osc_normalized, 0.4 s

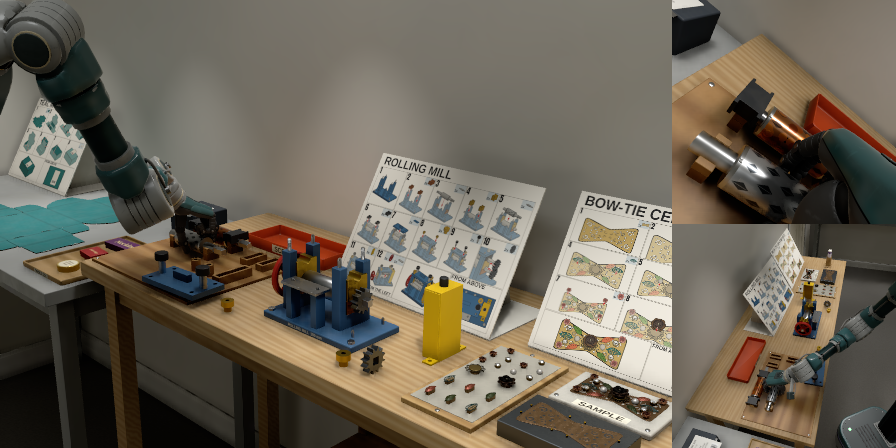R 596 -226 22, 5 -4 -100, 79 -60 7, 39, tips 15 19 125, 24 73 126, 6 73 125, -10 40 66, -21 40 59. Base. Camera -1206 -813 648, 95 13 -29, 14 -99 0

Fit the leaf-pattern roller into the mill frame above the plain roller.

[-0.001, -0.002, -0.030, 0.000, 0.000, 0.000, 0.67, 0.001, 0.021, 0.001, 0.000, -0.050, 0.000, 0.000, -0.045, 0.000, 0.000, 0.000, 0.000, 0.000, 0.000, 0.000, 0.000, 0.000, 0.000]
